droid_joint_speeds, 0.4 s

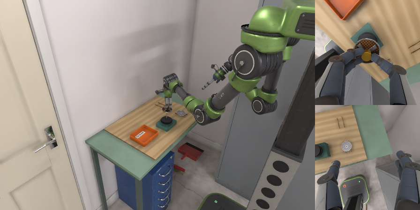R joints 33 -10 133 46 -104 75, 443 -342 1134, 50 -17 -85, -20 -98 8, 126, tips 0 -75 146, 12 74 147, -12 74 147. L joints -25 23 78 14 -64 159, 609 -47 1029, -1 0 -100, 72 -70 -1, 16, tips 0 16 145, 12 -16 147, -12 -16 147. Torso joints 812. Base. Camera -57 962 1795, 50 -68 -53, -80 -60 2

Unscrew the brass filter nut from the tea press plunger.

[0.00, 0.00, 0.00, 0.00, 0.00, 0.00, 0.00, 0.000, 0.000, 0.000, 0.000, 0.000, 0.000, 0.000, 0.000, 0.000, 0.00, 0.00, 0.01, -0.04, 0.02, 0.08, 0.99, 0.000, 0.000, 0.000, 0.000, 0.000, 0.000, 0.000, 0.000, 0.000, 0.000, 0.000, 0.000, 0.000]
